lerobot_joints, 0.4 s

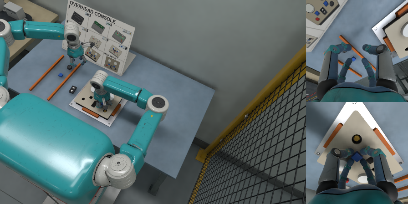R joints 82 19 -75 98 81 -89 5, 362 20 47, 1 0 -100, 1 100 0, 26, tips 0 -20 123, 20 0 123, 0 20 123, -19 0 123. L joints 86 61 -80 98 -83 84 -33, 484 256 108, -1 1 -100, 6 -100 -1, 40, tips 0 27 123, 26 0 123, 0 -27 123, -26 0 123. Torso joints 442. Base. Camera -126 -381 1166, 49 14 -86, 45 -88 12
{"right_j1.pos": 82.4, "right_j2.pos": 18.8, "right_j3.pos": -74.6, "right_j4.pos": 98.5, "right_j5.pos": 81.1, "right_j6.pos": -89.1, "right_j7.pos": 5.3, "right_grip.pos": 21, "right_thumb_x.pos": 0.0, "right_thumb_y.pos": -19.5, "right_thumb_z.pos": 122.9, "right_index_x.pos": 19.6, "right_index_y.pos": 0.0, "right_index_z.pos": 123.0, "right_middle_x.pos": 0.0, "right_middle_y.pos": 19.9, "right_middle_z.pos": 122.9, "right_ring_x.pos": -19.2, "right_ring_y.pos": 0.0, "right_ring_z.pos": 122.6, "left_j1.pos": 85.8, "left_j2.pos": 60.8, "left_j3.pos": -80.0, "left_j4.pos": 97.5, "left_j5.pos": -83.0, "left_j6.pos": 83.5, "left_j7.pos": -32.8, "left_grip.pos": 32, "left_thumb_x.pos": 0.0, "left_thumb_y.pos": 26.6, "left_thumb_z.pos": 122.8, "left_index_x.pos": 26.2, "left_index_y.pos": 0.0, "left_index_z.pos": 122.8, "left_middle_x.pos": 0.0, "left_middle_y.pos": -26.7, "left_middle_z.pos": 123.1, "left_ring_x.pos": -26.3, "left_ring_y.pos": 0.0, "left_ring_z.pos": 123.2, "t1.pos": 441.6, "forward.pos": 0.0, "left.pos": 0.0, "turn_left.pos": 0.0}

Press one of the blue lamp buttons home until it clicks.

{"right_j1.pos": 83.2, "right_j2.pos": 19.1, "right_j3.pos": -73.6, "right_j4.pos": 98.5, "right_j5.pos": 82.4, "right_j6.pos": -90.0, "right_j7.pos": 5.1, "right_grip.pos": 20, "right_thumb_x.pos": 0.0, "right_thumb_y.pos": -18.1, "right_thumb_z.pos": 122.9, "right_index_x.pos": 18.1, "right_index_y.pos": 0.0, "right_index_z.pos": 123.0, "right_middle_x.pos": 0.0, "right_middle_y.pos": 18.0, "right_middle_z.pos": 122.9, "right_ring_x.pos": -18.1, "right_ring_y.pos": 0.0, "right_ring_z.pos": 122.7, "left_j1.pos": 85.8, "left_j2.pos": 60.8, "left_j3.pos": -80.0, "left_j4.pos": 97.5, "left_j5.pos": -83.0, "left_j6.pos": 83.5, "left_j7.pos": -32.8, "left_grip.pos": 32, "left_thumb_x.pos": 0.0, "left_thumb_y.pos": 26.7, "left_thumb_z.pos": 122.7, "left_index_x.pos": 26.3, "left_index_y.pos": 0.0, "left_index_z.pos": 122.8, "left_middle_x.pos": 0.0, "left_middle_y.pos": -26.8, "left_middle_z.pos": 123.1, "left_ring_x.pos": -26.4, "left_ring_y.pos": 0.0, "left_ring_z.pos": 123.2, "t1.pos": 441.7, "forward.pos": 0.0, "left.pos": 0.0, "turn_left.pos": 0.0}
